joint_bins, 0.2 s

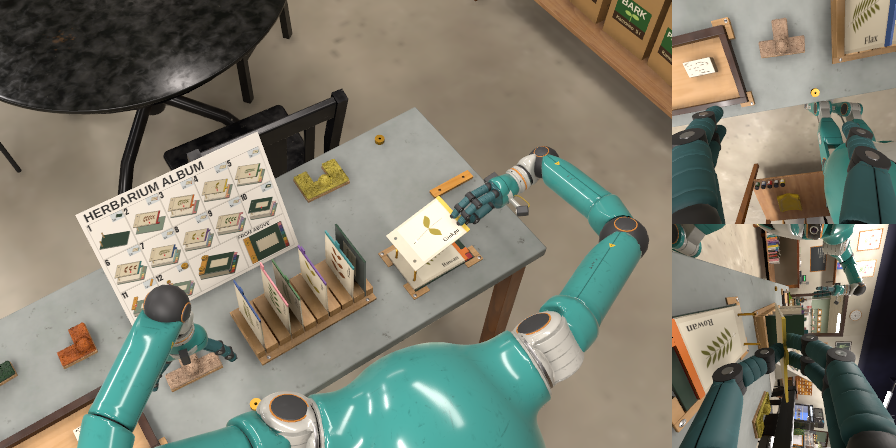R joints 67 75 -57 69 -12 93 73, 475 -268 131, -25 96 -14, -3 14 99, 0, tips 0 -7 145, 12 8 146, -12 7 146. L joints 90 130 -45 136 -53 92 -53, 271 364 243, -1 1 -100, 0 -100 -1, 126, tips 0 75 145, 12 -74 147, -12 -74 147. Torso joints 412. Base. Camera -402 269 1620, 53 -15 -83, -32 -95 -3

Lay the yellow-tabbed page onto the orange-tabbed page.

121 114 124 106 131 141 113 0 128 127 128 128 127 127 128 128 128 128 128 128 128 128 128 128 255 128 128 128 128 128 128 128 128 128 128 128 128 128
